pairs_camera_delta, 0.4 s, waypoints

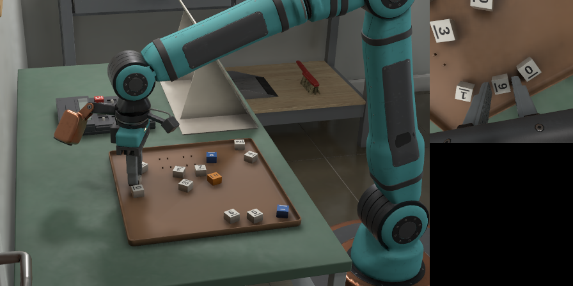R -169 65 1512, -2 88 47, -12 46 -88, 31. Base. Camera 791, 2 -89 -46

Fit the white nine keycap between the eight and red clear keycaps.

position x=+0 y=-3 z=-1 grip=-31
